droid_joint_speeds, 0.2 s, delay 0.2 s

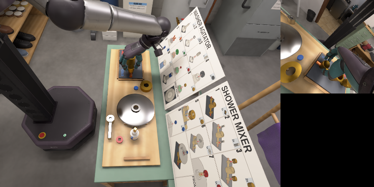R joints 27 111 79 48 91 -104 17, 536 -43 70, 0 0 -100, -99 -13 0, 34, tips 14 23 124, 24 72 125, 5 71 125, -10 43 56, -22 41 51. Torso joints 900. Base. Camera 506 -571 668, 10 53 -84, 100 -4 9

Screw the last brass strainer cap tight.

[-0.04, -0.28, -0.59, 0.64, -0.39, 0.24, -1.06, 0.58, 0.001, 0.005, 0.000, 0.000, 0.000, 0.000, 0.000, 0.000, 0.000, 0.000, -0.009, 0.021, 0.007, -0.013, 0.013, -0.001, 0.000, 0.000, 0.00]
